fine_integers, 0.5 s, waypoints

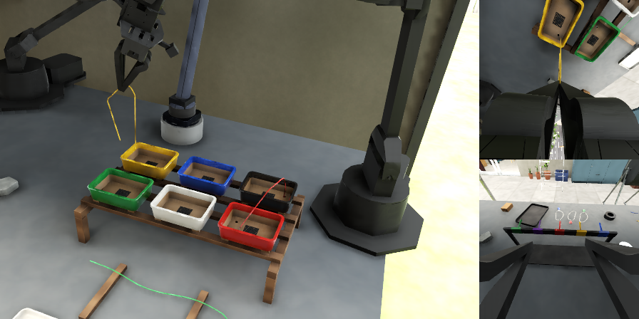R 279 -491 197, 83 16 -53, 23 -97 6, 66. L 273 64 244, 22 -33 -92, 86 52 2, 0. Camera 788 524 542, -76 -35 -54, -46 88 8
27935,-49064,19743,-26770,-3534,-14908,6600,27269,6355,24395,13655,24057,-2641,0

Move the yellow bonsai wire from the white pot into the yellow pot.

27932,-49075,19745,-26774,-3538,-14913,6600,26542,6557,22113,14516,23026,-3304,0
